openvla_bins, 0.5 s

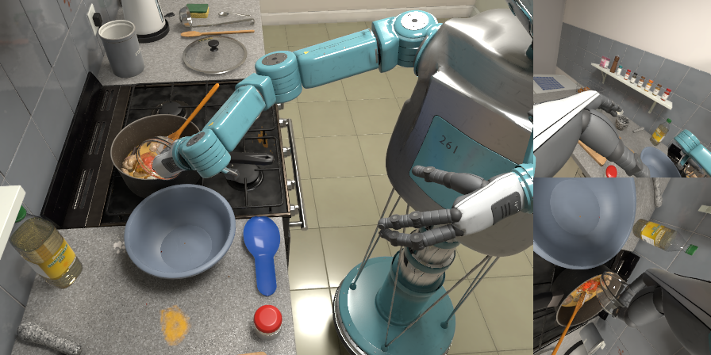R -209 -66 954, -11 -45 88, -84 52 16, 0, tips 14 41 124, 20 51 125, 8 53 125. L 191 28 578, -75 -10 65, 55 -63 54, 96, tips 15 12 123, 21 -106 124, 4 -106 125. Camera 941, -1 -64 -77

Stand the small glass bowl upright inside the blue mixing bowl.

144 159 111 59 121 156 0 128 128 128 128 128 128 128 128 128 128 128 128 128 128 128 255 128 128 128 128 128 128 128 128 128
